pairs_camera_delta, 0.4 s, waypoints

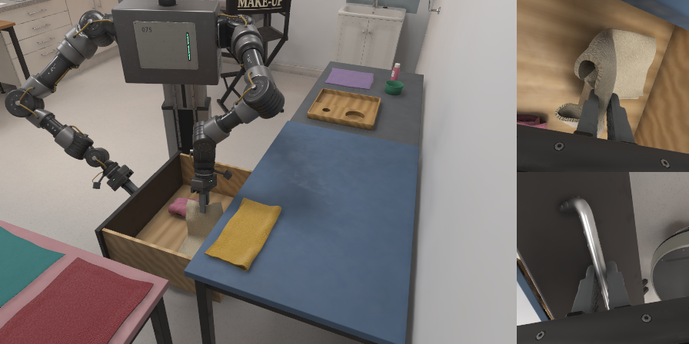R -466 91 1454, 68 71 18, -64 45 62, 12. L -193 131 1329, -4 96 28, -33 25 -91, 12. Base. Camera 1668, 2 -81 -59

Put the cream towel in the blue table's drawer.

R: position x=-3 y=+0 z=+0 rotation rx=+0.2 ry=+0.1 rz=+0.2 grip=-12 | L: position x=+26 y=+18 z=+105 rotation rx=+0.7 ry=+0.2 rz=-0.3 grip=-5 | base forward=+0 left=+0 turn_left=+0.0
